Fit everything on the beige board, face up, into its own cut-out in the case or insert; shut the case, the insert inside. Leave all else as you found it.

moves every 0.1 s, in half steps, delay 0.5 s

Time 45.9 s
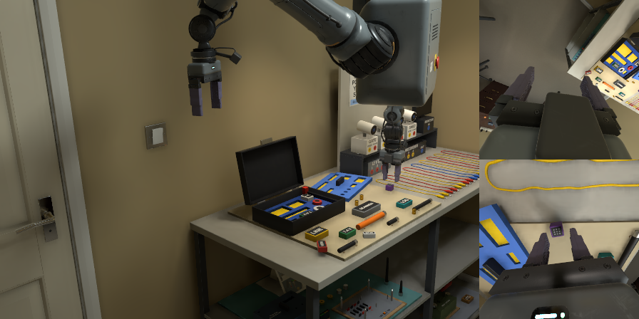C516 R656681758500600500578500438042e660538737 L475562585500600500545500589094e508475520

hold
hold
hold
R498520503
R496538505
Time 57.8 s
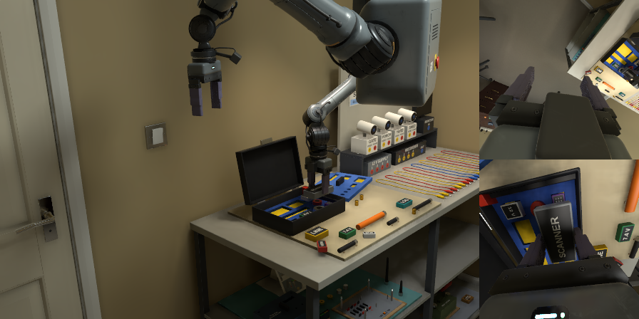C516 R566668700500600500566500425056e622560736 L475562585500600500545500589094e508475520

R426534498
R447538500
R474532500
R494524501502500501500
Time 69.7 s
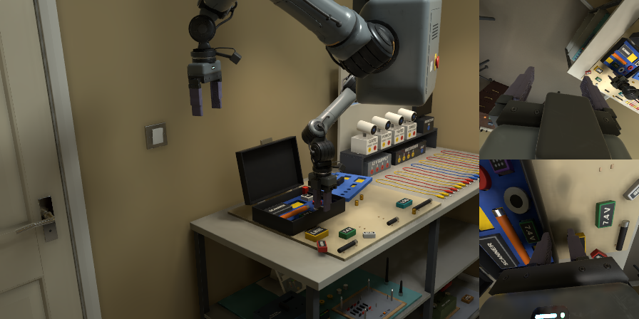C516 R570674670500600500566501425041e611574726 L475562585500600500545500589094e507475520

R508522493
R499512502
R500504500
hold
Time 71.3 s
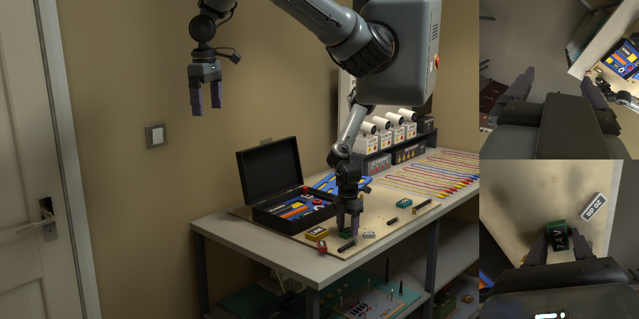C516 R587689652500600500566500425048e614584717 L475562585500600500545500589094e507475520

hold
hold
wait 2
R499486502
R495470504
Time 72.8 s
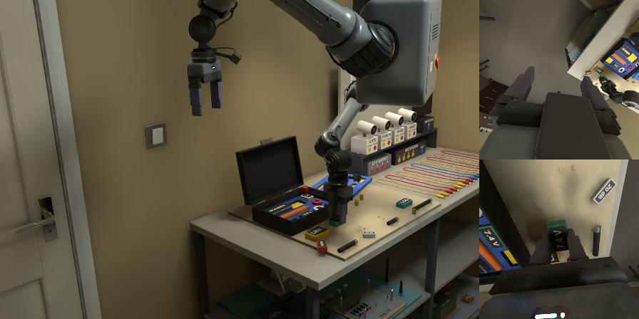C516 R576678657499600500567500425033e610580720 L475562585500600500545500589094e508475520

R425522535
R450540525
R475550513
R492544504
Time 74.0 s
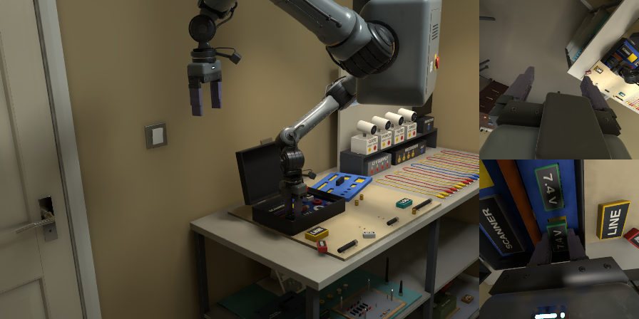C516 R542681673500600500566500425033e593578715 L475562585500600500545500589094e508475520

R500502500
R503506500
R501508498e497498500
R500510500e496498499
R497510500
R500510500
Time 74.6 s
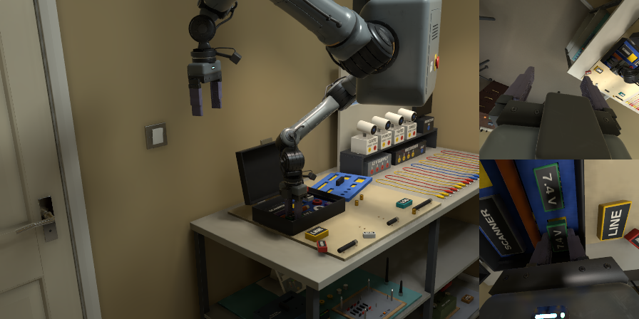C516 R542682673500600500566500425033e593578715 L475562585500600500545500589094e508475520

R501510498500500500510
R500506500500500500509
hold
hold
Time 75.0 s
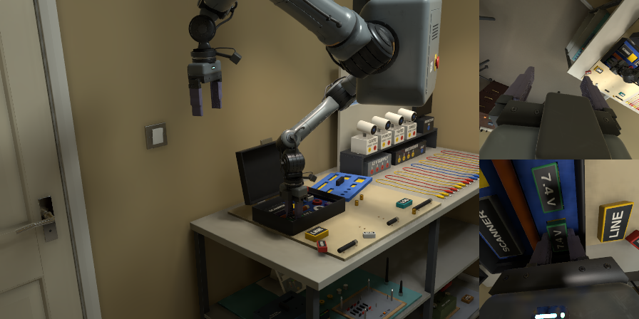C516 R542684673500600500566500425033e592578715 L475562585500600500545500589094e508475520

hold
hold
hold
hold
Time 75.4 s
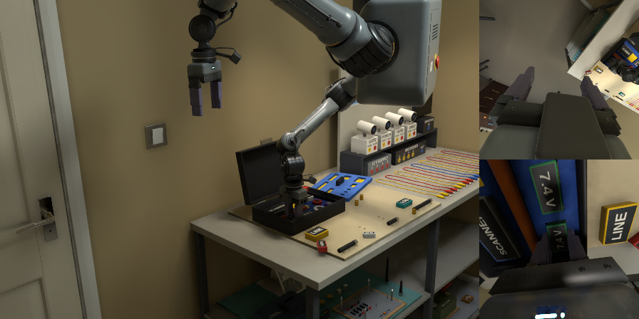C516 R542686673500600500567500425033e592579714 L475562585500600500545500589094e508475520

R500486500
R500466500
R501438498
R506418492
R518410481
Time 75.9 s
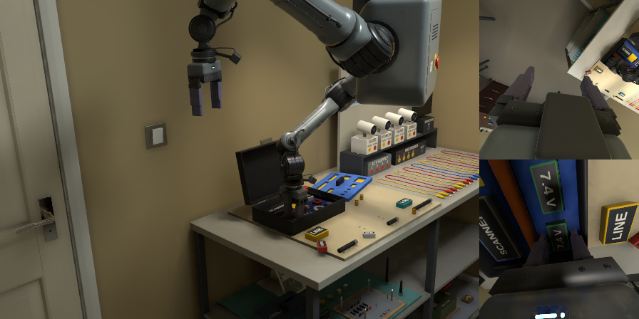C516 R542686673500600500567500425042e592579714 L475562585500600500545500589094e508475520

R529418466498500499520e491468521
R543456447e477472510
R556500434e482500491
R558540431e498528476
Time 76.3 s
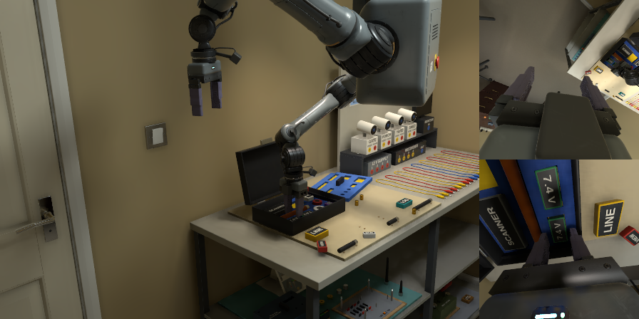C516 R542676672500600500566500425042e593576717 L475562585500600500545500589094e508475520

R548562441e507540468
R532568462e516542469
R520562478e520536478
R509546492
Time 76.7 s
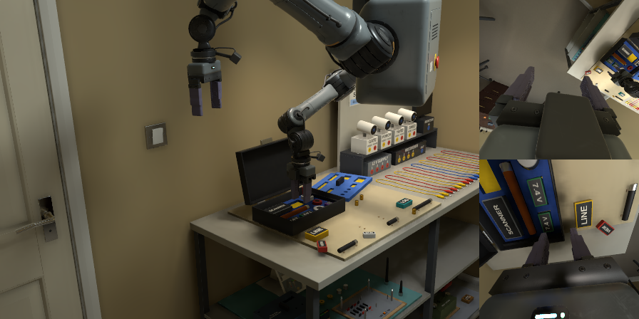C516 R548662666499600500566500425043e591570721 L475562585500600500545500589094e507475520

R501528498
R499512502
hold
R500500500
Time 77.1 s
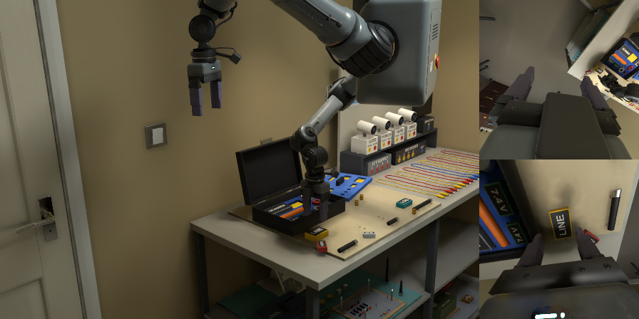C516 R559676653500600500567500425062e593578715 L475562585500600500545500589094e507475520

hold
R500502500
R500518500
R501536498
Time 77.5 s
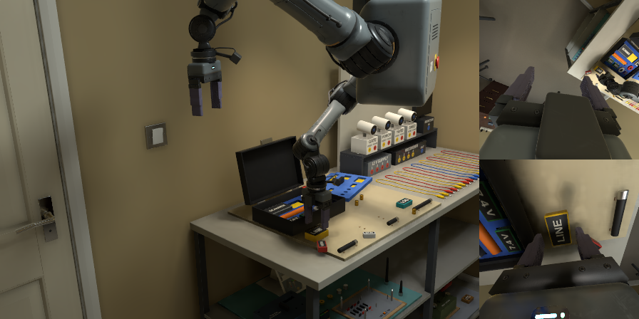C516 R560681652500600500567500425062e594581712 L475562585500600500545500589094e508475520

R501538498
R500530500
R497516500
hold
R500500500
R502500501502500501474
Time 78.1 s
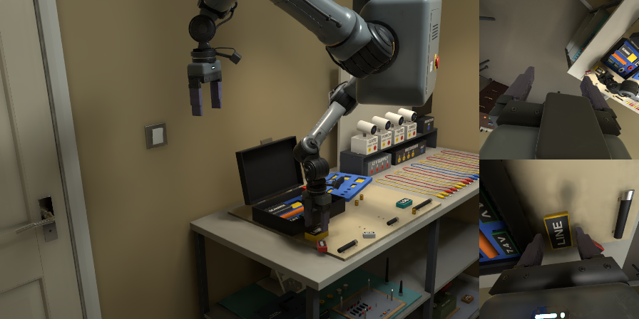C516 R560685652500600500567500425062e595583711 L475562585500600500545500589094e508475520

hold
hold
hold
hold
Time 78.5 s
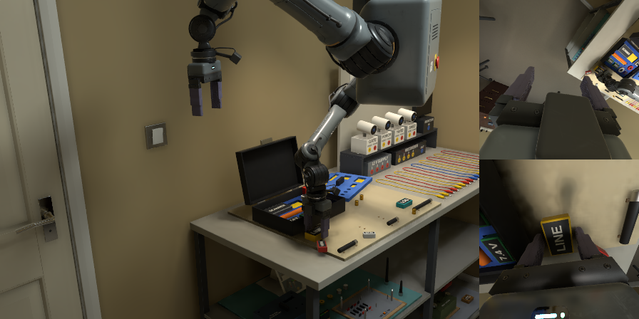C516 R560689652500600500567500425062e595584710 L475562585500600500545500589094e508475520

hold
hold
hold
hold
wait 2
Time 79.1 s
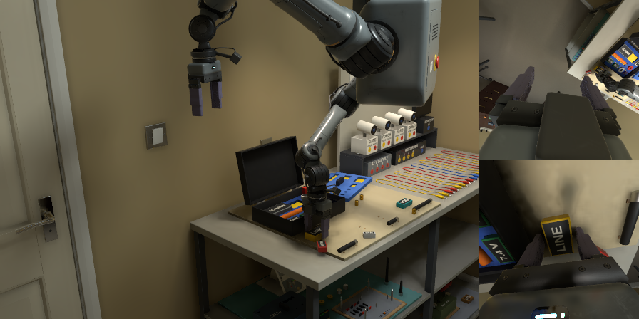C516 R560689652500600500567500425062e595584710 L475562585500600500545500589094e508475520

hold
R500486500
R499466502
R496442515
R493424532e502464540
R491430561e508456549
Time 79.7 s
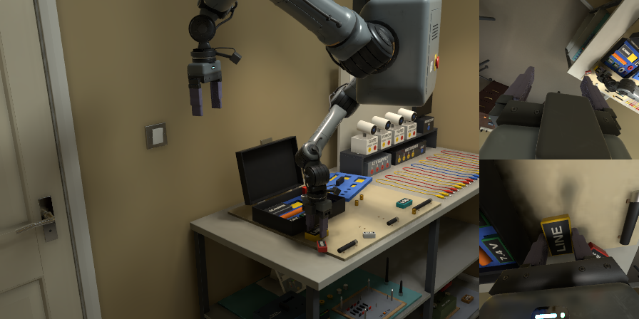C516 R560689652500600500567500425047e595584710 L475562585500600500545500589094e508475520

R488448581e520454553
R488468594e529454550
R484482599
R484494602
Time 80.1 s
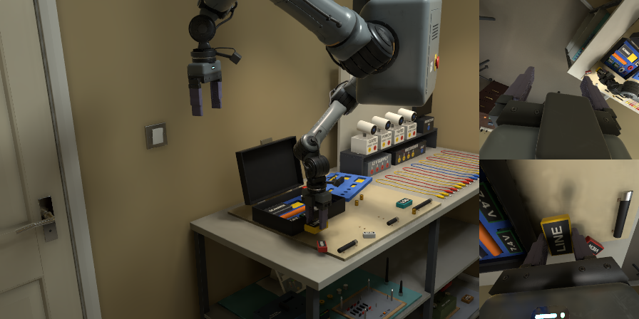C516 R559680654499600500567500425047e596582713 L475562585500600500545500589094e508475520

R484502602
R484510602
R484514602
R484520599
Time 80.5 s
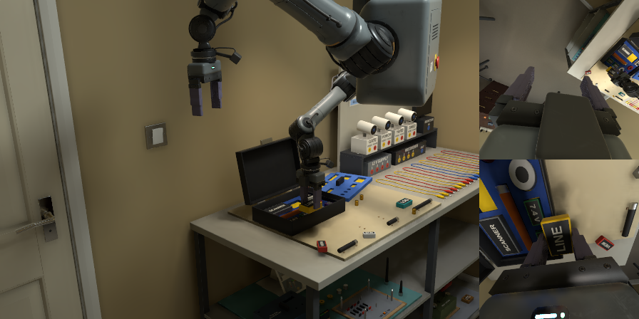C516 R556669673500600500567500425047e599572724 L475562585500600500545500589094e508475520

R485526595
R489530580
R490532558
R495530529
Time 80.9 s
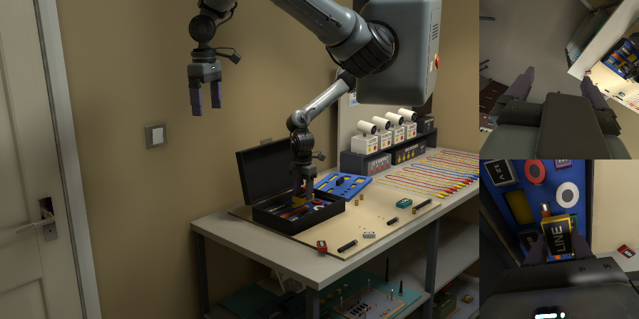C516 R553671695500600500567500425047e606565731 L475562585500600500545500589094e507475520

R499524507
R500516500
R500508500e493498499
R500502500
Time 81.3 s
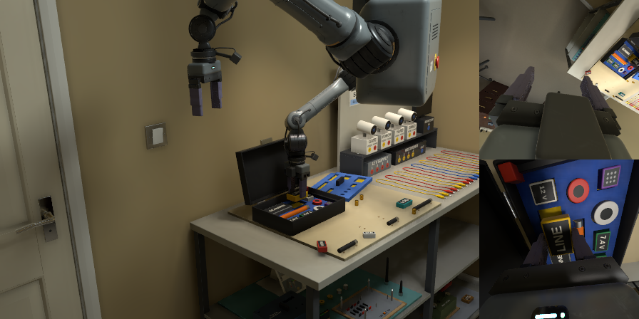C516 R549677715500600500567500425047e607563732 L475562585500600500545500589094e507475520

R500500500
hold
hold
hold
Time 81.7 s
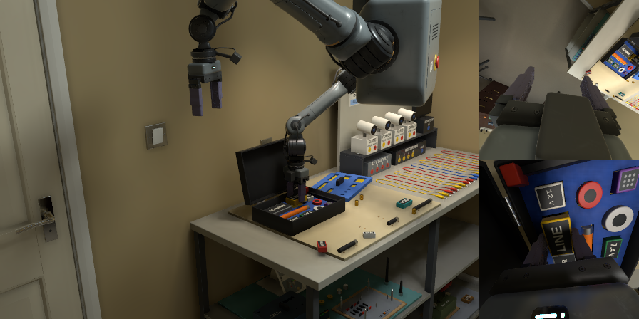C516 R549682717500600500567500425047e606565730 L475562585500600500545500589094e507475520

R500502500
R500504500
R500506500500502500500
R500508500
R500510500
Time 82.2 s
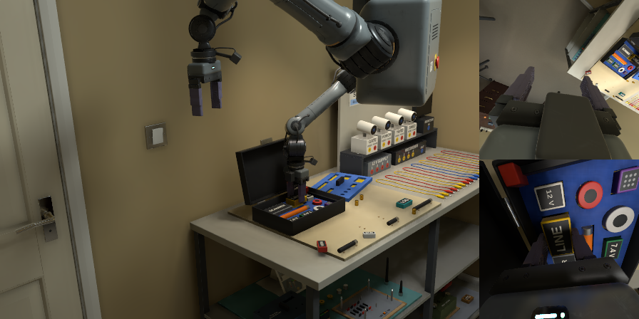C516 R549682717500600500567500425047e605565730 L475562585500600500545500589094e508475520

R500510500
R500510500500500500510
R500508500500500500509
R498504499
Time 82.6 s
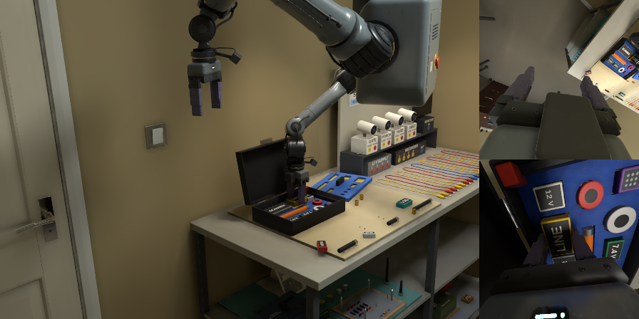C516 R549683717500600500566500425047e605565730 L475562585500600500545500589094e507475520

hold
hold
hold
hold
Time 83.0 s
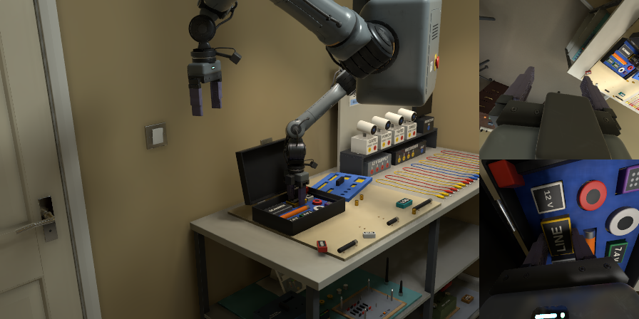C516 R549685717500600500566500425047e604567729 L475562585500600500545500589094e508475520

hold
hold
hold
R500486500
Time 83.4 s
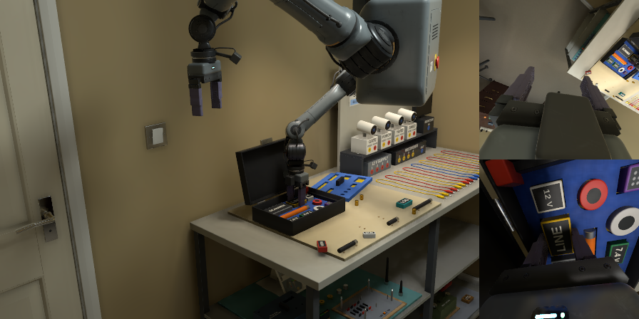C516 R549686716500600500566500425047e604567729 L475562585500600500545500589094e507475520

R505470504
R525460520500496500500
R553458536498492499474
R573466549498492499500
R578478556500492500500
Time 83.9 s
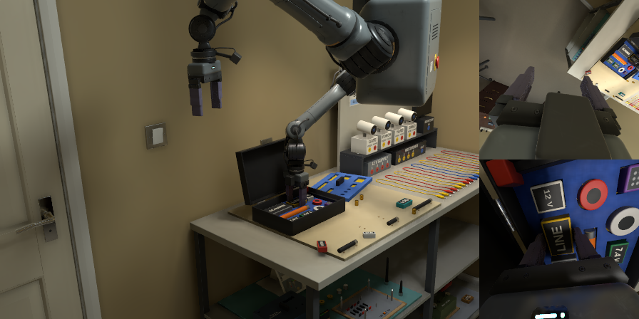C516 R549685716500600500566500425056e604567729 L475562585500600500545500589094e507475520

R581488558500492500500
R583490559500490500500
R581492562500490500500
R579496564500492500500
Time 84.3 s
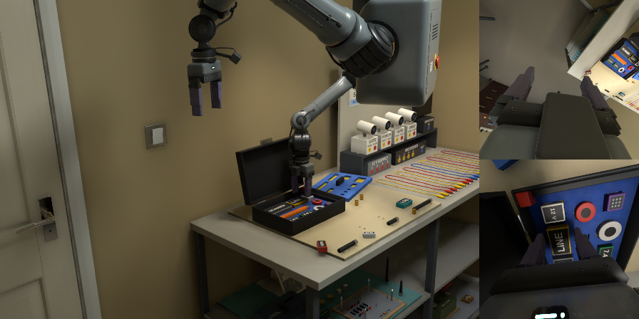C516 R555678721500600500568500427056e611561734 L475562585500600500545500589094e508475520

R579498564500492500500
R577498567500492500500
R574500570500492500500e530474503
R570504572500490500500
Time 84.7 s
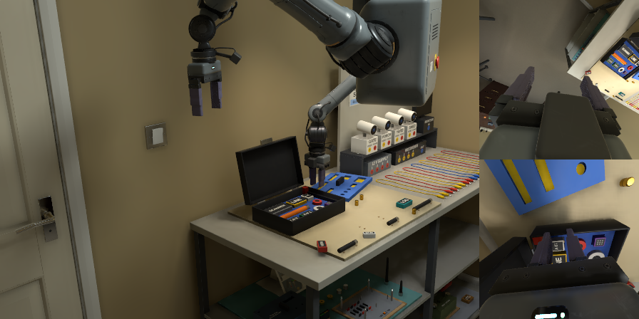C516 R575674736500600500574500432030e627553739 L475562585500600500545500589094e508475520

R563506579500490500500
R553510579500492500500
R526514574500494500500
R503518558500494500500
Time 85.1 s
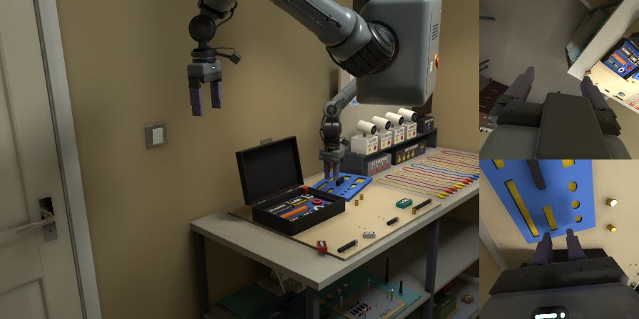C516 R592673751500600500578500437030e639547740 L475562585500600500545500589094e508475520

R494520531
R498520509
R502512501
hold
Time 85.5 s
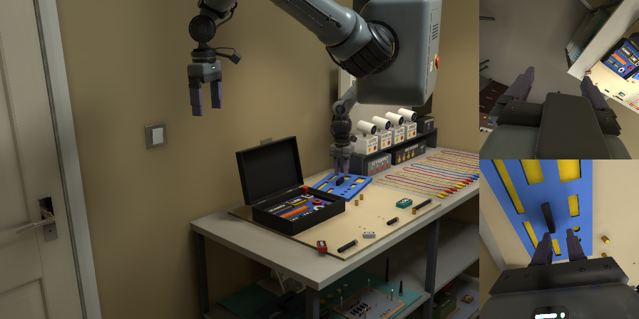C516 R605675768500600500582500442030e641545740 L475562585500600500545500589094e508475520

hold
R500500500
R500504500
R498518499
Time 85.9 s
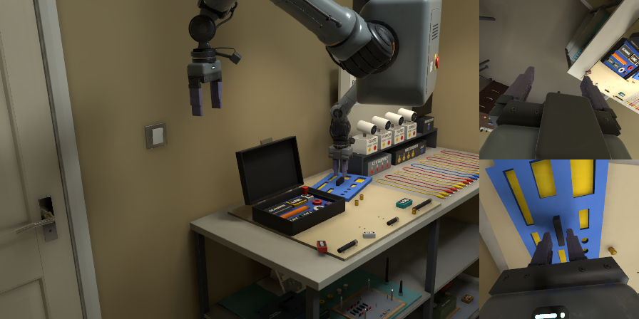C516 R604679774500600499583500444030e636550740 L475562585500600500545500589094e507475520

R498534496
R500536497
R500528500
R499516502
R500506500
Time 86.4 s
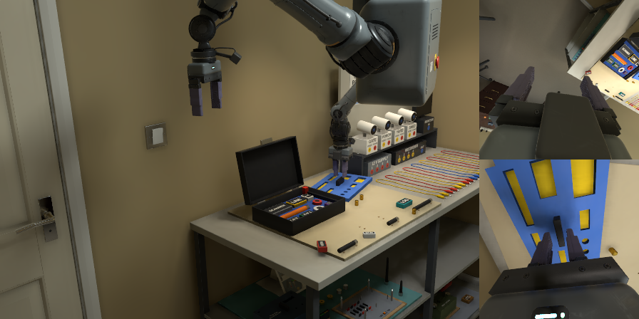C516 R604680774500600500583500444030e636551739 L475562585500600500545500589094e507475520

hold
R502498501500500500476
R500500500
hold
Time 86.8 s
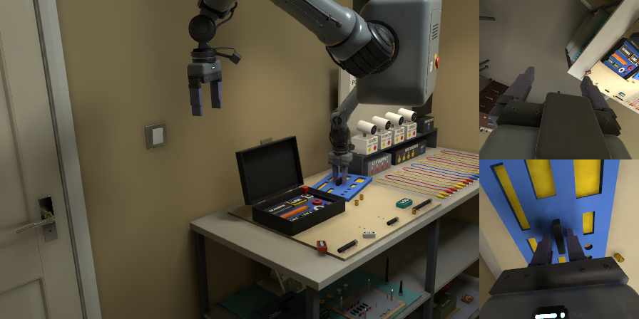C516 R604687774500600499583500444030e631557738 L475562585500600500545500589094e507475520

hold
hold
hold
hold
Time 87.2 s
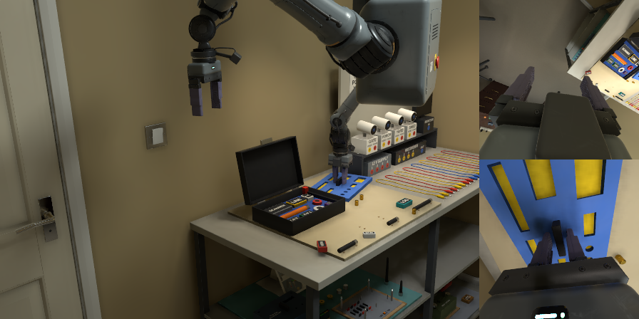C516 R604687774500600499583500444030e631557737 L475562585500600500545500589094e508475520

hold
R500484500
R501468498
R507448491
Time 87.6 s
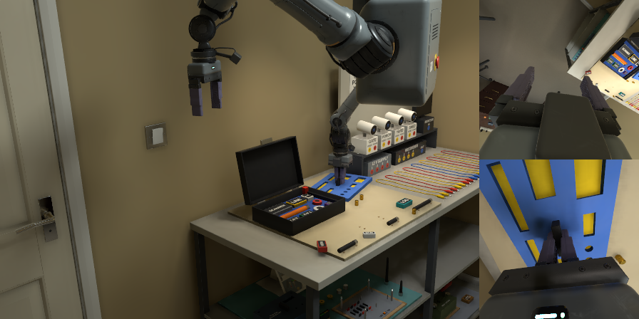C516 R604687774500600499583500444014e631557737 L475562585500600500545500589094e507475520

R515436474500502500500
R519440446500506500500
R516456421500508500500
R495468408498506499500
R475472408497506500500
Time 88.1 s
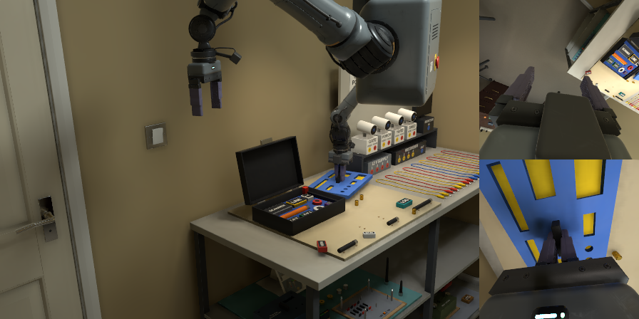C516 R604683773500600500583500444014e633554738 L475562585500600500545500589094e508475520

R456478413499508502500
R448484417500508500500
R438488419498506499500e471512505
R432490425497506500500e459518507
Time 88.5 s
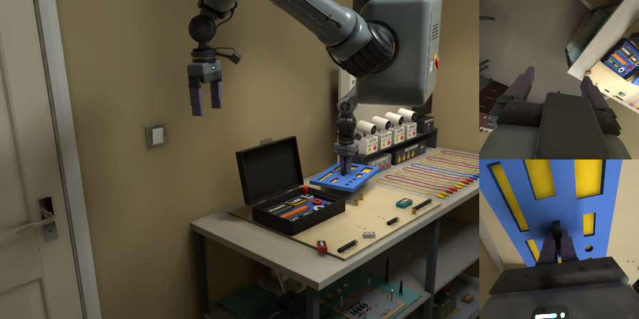C516 R608671760500600501580500441014e647542740 L475562585500600500545500589094e508475520

R428492429499506502500
R428494429500506500500
R425496434500508500500
R422500437500508500500
